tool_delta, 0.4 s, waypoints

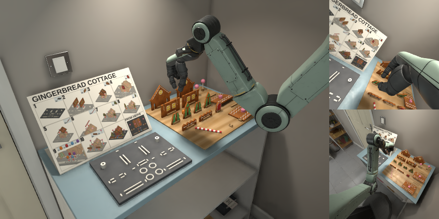R 35 391 860, -1 100 0, -57 0 82, 7, tips 19 37 148, 21 72 150, 8 53 89, -14 49 80. Camera 631, -2 50 87, 100 4 0

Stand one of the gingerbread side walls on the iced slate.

R371528536500500490499t500501500i499502500m500499500r501500500
